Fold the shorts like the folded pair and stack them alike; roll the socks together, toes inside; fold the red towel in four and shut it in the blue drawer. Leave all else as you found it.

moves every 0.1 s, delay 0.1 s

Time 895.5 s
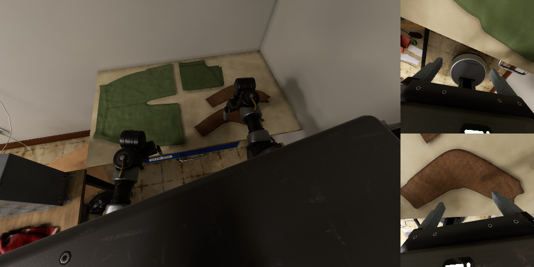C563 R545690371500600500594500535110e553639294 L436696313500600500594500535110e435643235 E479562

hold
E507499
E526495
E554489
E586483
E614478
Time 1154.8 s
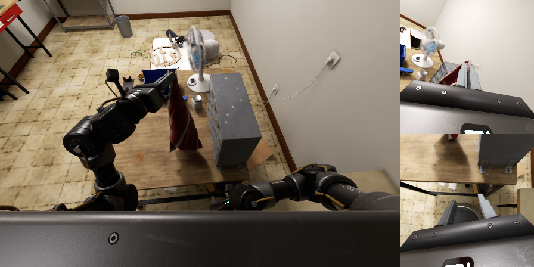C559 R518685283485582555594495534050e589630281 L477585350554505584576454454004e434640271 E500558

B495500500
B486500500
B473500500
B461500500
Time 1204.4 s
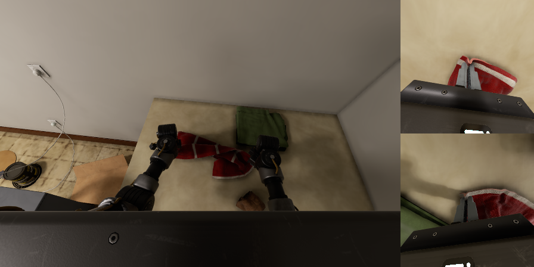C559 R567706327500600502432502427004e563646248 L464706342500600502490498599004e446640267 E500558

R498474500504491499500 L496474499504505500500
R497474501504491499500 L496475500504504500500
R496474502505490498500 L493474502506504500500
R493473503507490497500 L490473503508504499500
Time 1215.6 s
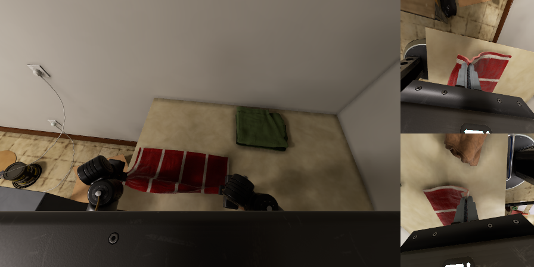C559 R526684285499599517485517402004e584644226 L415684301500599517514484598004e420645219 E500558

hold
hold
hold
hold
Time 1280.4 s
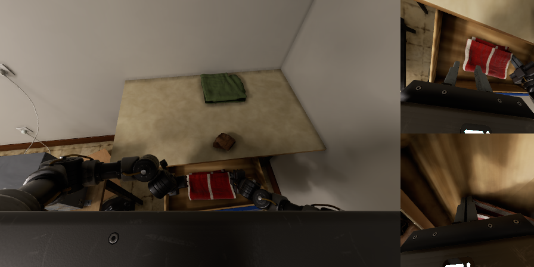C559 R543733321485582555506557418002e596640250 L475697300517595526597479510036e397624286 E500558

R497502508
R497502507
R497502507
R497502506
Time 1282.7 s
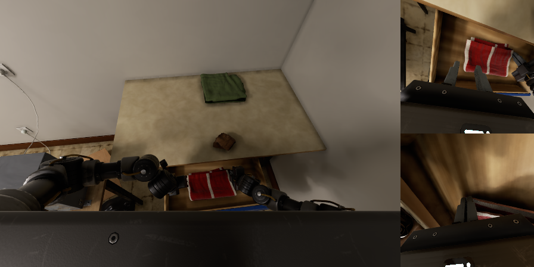C559 R544731324485582555506557418003e597639252 L475697300517595526597479510036e397624286 E500558

R515490495
R512487492e519491495
R509483490e521490494
R508480488
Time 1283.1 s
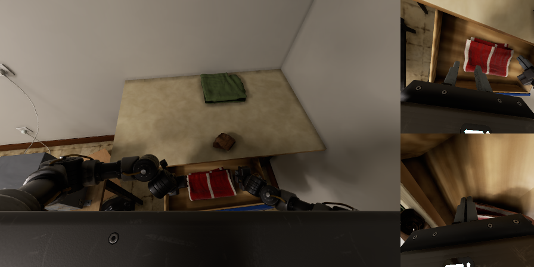C559 R550727322485582555506557418003e604636250 L475697300517595526597479510036e397624286 E500558

R507480486
R506481486501500500500
R504483485502500499500
R503485485502500499500
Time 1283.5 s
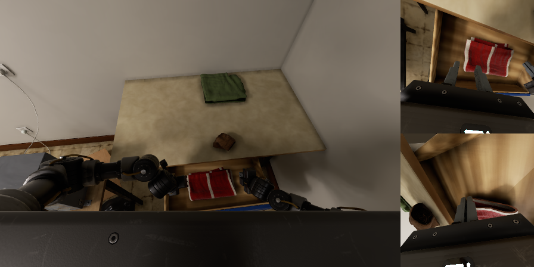C559 R553719317485582556506557418003e612632246 L475697300517595526597479510036e397624286 E500558

R501487484502501499500
R500489485503501499500
R499490485e503499491
R498491486502500499500e503499492
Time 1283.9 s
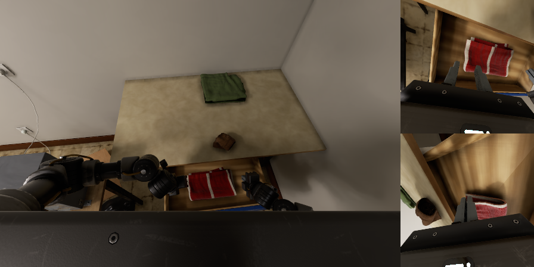C559 R553713310487580558506559420003e615631240 L475697300517595526597479510036e397624286 E500558

R498492487502500499500e501500492
R498496492
R500498498
hold
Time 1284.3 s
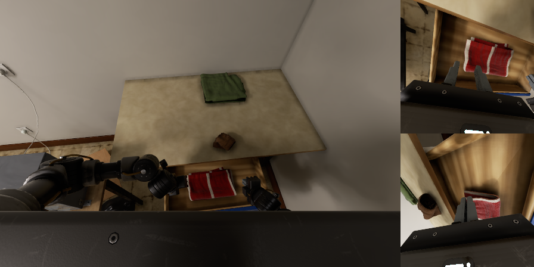C559 R553709305488579560507561421003e617630237 L475697300517595526597479510036e397624286 E500558

hold
R497498491501501500506
R493496482502501499507
R491495476
R491496476502500499505
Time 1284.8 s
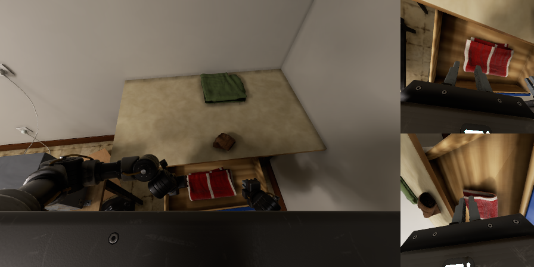C559 R551709301489578561506562422009e615631234 L475697299517595526597479510036e397624286 E500558

R490497476
R489497475502500500505e490505483
R489498474502501500500e488505482
R488498472502501499505e485506479
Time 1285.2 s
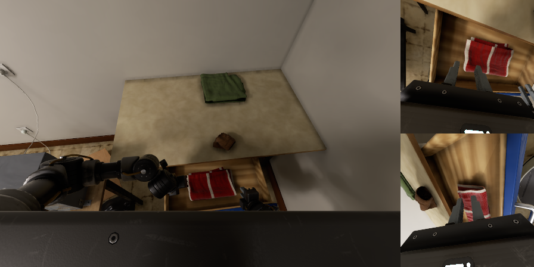C559 R547707291489577563507564423019e612633227 L475697300517595526597479510036e397624286 E500558

R486499470503500499500e483506477
R485500468503500499503
R484501467503501499500
R483502466502501499503
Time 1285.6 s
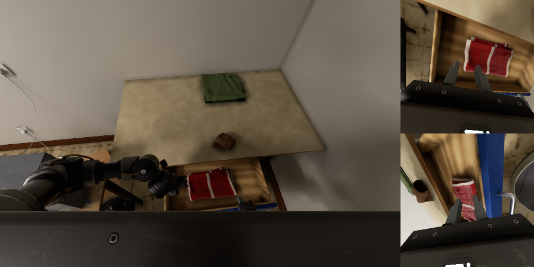C559 R542707279490575566507566426027e606635217 L475697300517595526597479510036e397624286 E500558

R481505464502500499500
R481508463502500499503e476503477
R482511467503501499500e475503481
R484512474e477503486
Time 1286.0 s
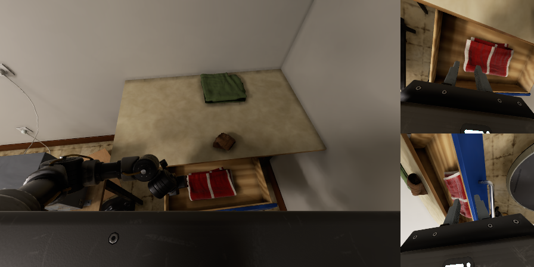C559 R533709263492572568508569428033e593637205 L475697300517595526597479510036e397624286 E500558

R490508485e486504497
R496503495500500500500e496504508
Re501505514
R497506499500500500500
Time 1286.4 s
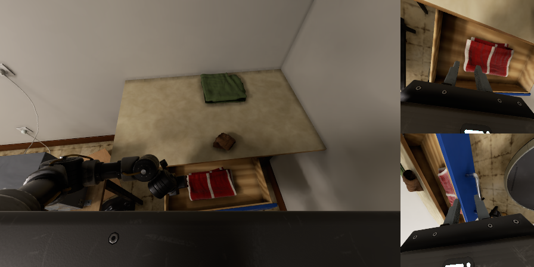C559 R530712257492571570508570429033e590638205 L476697300518595526597479510036e397624287 E500558

R491514497501500500500
R488522495
R489526496
R492526501
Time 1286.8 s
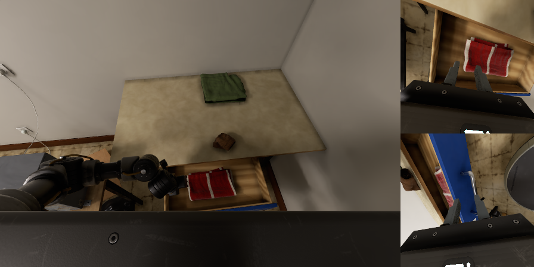C559 R526718256492570571508571430033e583641206 L475697300517595526597479510036e397624286 E500558

R496523506e485506510
R498519512e489505511
R499516517
R499511514
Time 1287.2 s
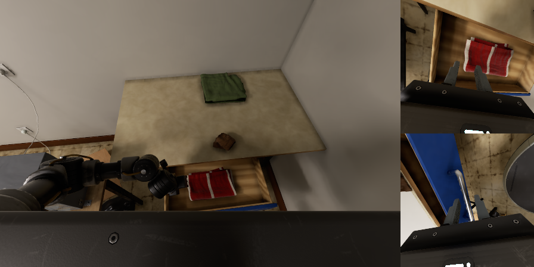C559 R524728259493570571508571430033e578643210 L475697300517595526597479510036e397624286 E500558

hold
R500501501
hold
hold
R500500500500500500484
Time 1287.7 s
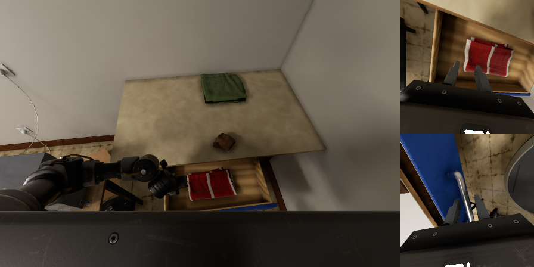C559 R524730262492571570508571430033e577643211 L475697300517595526597479510036e397624286 E500558

hold
hold
hold
R500499500500500500483
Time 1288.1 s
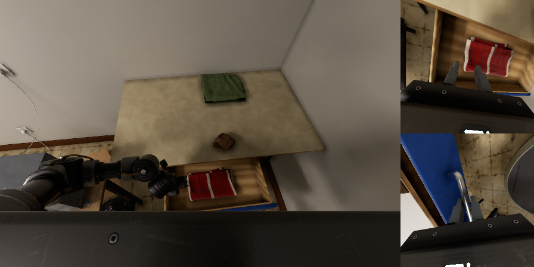C559 R524730262492571570508571430017e577643211 L475697300517595526597479510036e397624286 E500558

hold
hold
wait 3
R499501505
R499501512
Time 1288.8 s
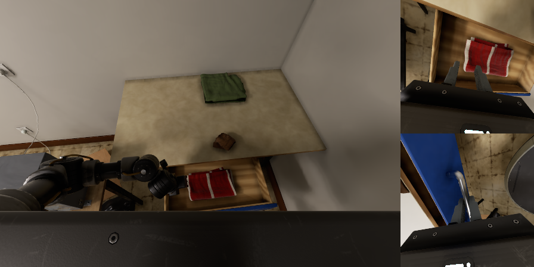C559 R524730262492571570508571430012e577643211 L475697300517595526597479510036e397624286 E500558

R498501519
R497501525
R497501526
R497501526
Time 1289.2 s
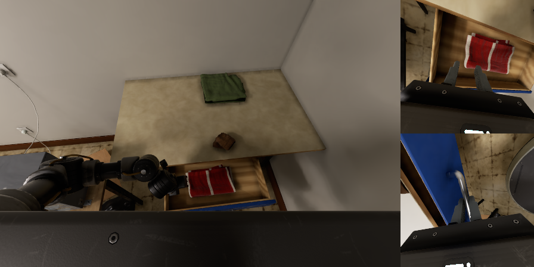C559 R523730268492571570508570429012e577644214 L475697300517595527597479510036e397624287 E500558

R497501527
R497501527
R497501529e498504518
R496501530e497504520
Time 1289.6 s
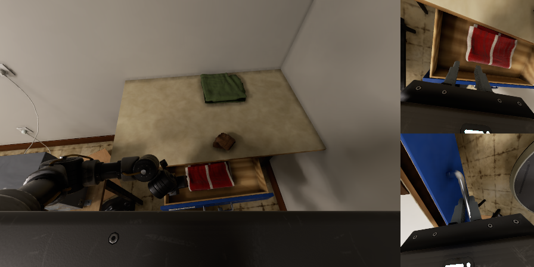C559 R523730276493571570508570429012e577645218 L475697300517595527597479510036e397624287 E500558

R496501532
R496501532
R496501533
R496501533
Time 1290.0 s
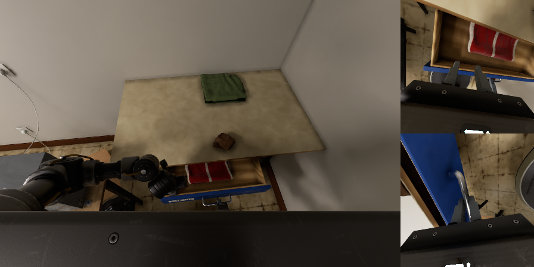C559 R521730287493571570508570429012e577646226 L475697300517595527597479510036e397624287 E500558

R496501533
R496500534e495502522
R496500534
R496500534
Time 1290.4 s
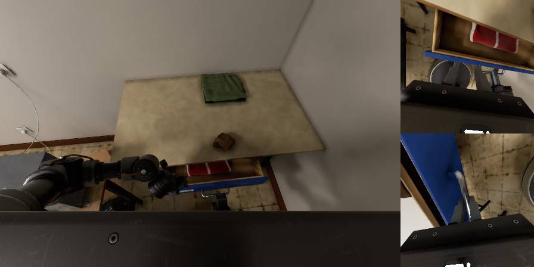C559 R520730297493571570508570429012e576646231 L475697300517595527597479510036e397624287 E500558

R496500533
R496500531
R496500531
R496500530e493500520
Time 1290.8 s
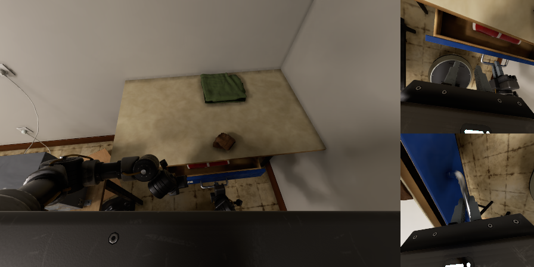C559 R519730307492571570508570429012e574646238 L475697300517595527597479510036e397624287 E500558

R496501529
R496501528
R497501526
R497501525
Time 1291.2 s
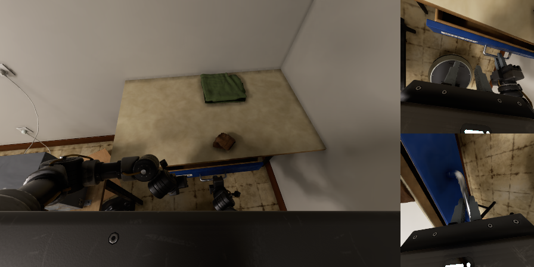C559 R518730317492571570508570429012e572646244 L475697300517595527597479510036e397624287 E500558

R497501524
R497501524
R497501523
R497501522
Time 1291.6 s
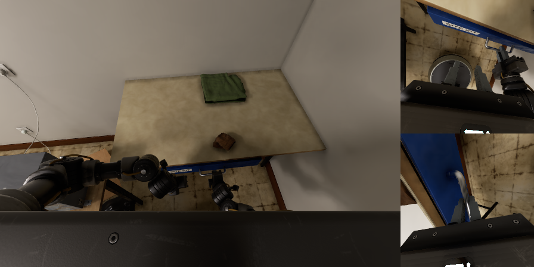C559 R518730324492571570508570429012e570646248 L475697300517595527597479510036e397624287 E500558

R498500516
hold
hold
R499500506501500500508
R499500505501500500512
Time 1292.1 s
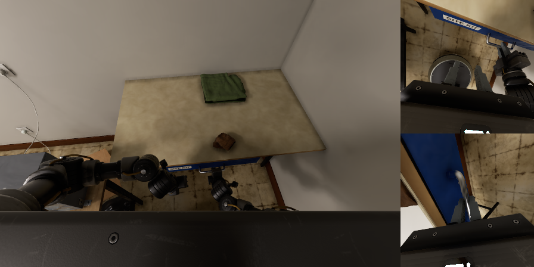C559 R517730327492571570508570429012e568646251 L475697300517595527597479510036e397624287 E500558

R499500504e499499505
R499500503501500500522
R500501499
R500500497
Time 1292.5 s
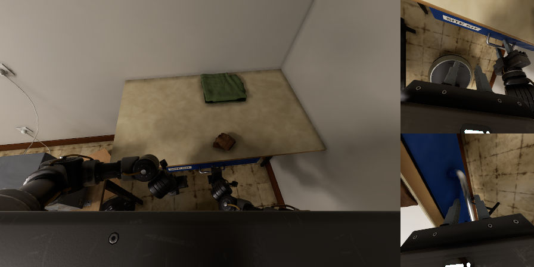C559 R517730327492571570508571430034e568645251 L475697299518595526597479510036e397624286 E500558

hold
hold
hold
hold
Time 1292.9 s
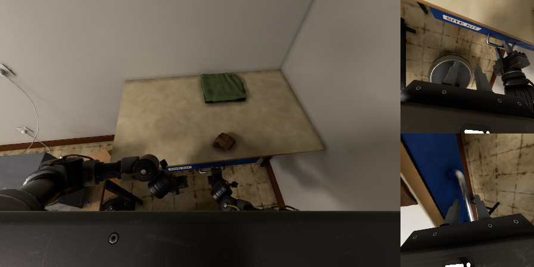C559 R517730327492570571508571430034e568646251 L475697300517595526597479510036e397624286 E500558

R501493492
R501486484500500500503
R502482479
R503481479500500500509 L500500499500500500508
